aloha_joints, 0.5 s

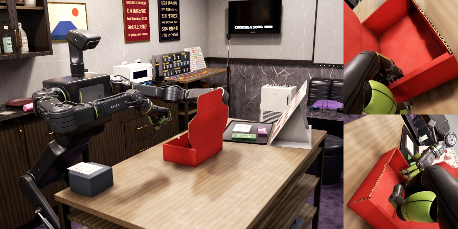R joints 89 33 -84 106 88 -45 -23, 471 38 144, 34 17 -92, -4 99 17, 0, tips 35 64 103, 21 42 63, 5 40 64, -10 38 59, -22 37 55. L joints 71 42 -57 55 103 -90 -79, 561 300 47, 1 0 -100, -4 100 0, 30, tips 15 -24 124, 21 -70 126, 4 -69 125, -12 -69 122, -28 -72 110. Torso joints 346. Base. Camera 1269 -1194 592, -51 83 -25, 85 52 -3
[1.240, 0.738, -0.998, 0.953, 1.806, -1.575, -1.375, 0.31, 0.015, -0.024, 0.124, 0.021, -0.070, 0.126, 0.004, -0.069, 0.125, -0.012, -0.069, 0.122, -0.028, -0.072, 0.110, 1.559, 0.568, -1.460, 1.852, 1.542, -0.794, -0.399, 0.00, 0.035, 0.064, 0.103, 0.021, 0.042, 0.063, 0.005, 0.040, 0.064, -0.010, 0.038, 0.059, -0.022, 0.037, 0.055, 0.346, 0.000, 0.000, 0.000]

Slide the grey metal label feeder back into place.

[1.264, 0.761, -0.986, 1.000, 1.814, -1.603, -1.330, 0.31, 0.015, -0.024, 0.124, 0.021, -0.070, 0.126, 0.004, -0.069, 0.126, -0.012, -0.070, 0.122, -0.028, -0.072, 0.110, 1.513, 0.900, -1.381, 1.986, 1.821, -0.938, -0.623, 0.00, 0.034, 0.065, 0.102, 0.021, 0.043, 0.063, 0.005, 0.040, 0.064, -0.010, 0.038, 0.059, -0.022, 0.037, 0.056, 0.348, 0.000, 0.000, 0.000]
